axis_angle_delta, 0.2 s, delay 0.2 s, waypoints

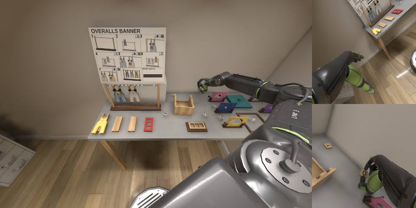R 482 -647 88, 15 -8 -99, 94 -31 16, 11, tips 18 29 106, 18 66 107, 6 44 64, -10 41 57, -21 41 52. L 327 482 240, 0 -1 -100, -81 58 -1, 96, tips 15 12 123, 21 -106 124, 4 -106 125, -13 -107 122, -28 -104 102. Base. Head -30 44. Camera 92 -41 563, 63 -36 -69, -49 -87 0

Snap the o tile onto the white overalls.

right position: -0.6 10.2 3.4; rotation: -0.45 -0.26 0.85 36.1; gripper: 0.0; thumb: 0.0 0.8 -0.4; index: 0.2 -1.0 -0.4; middle: 0.0 0.1 -0.1; ring: 0.0 0.2 -0.1; little: 0.0 0.0 0.0
left position: 0.1 0.0 0.0; rotation: -0.93 -0.36 0.06 0.1
base: 0.0 0.0 0.0
head: 0.5 -0.4
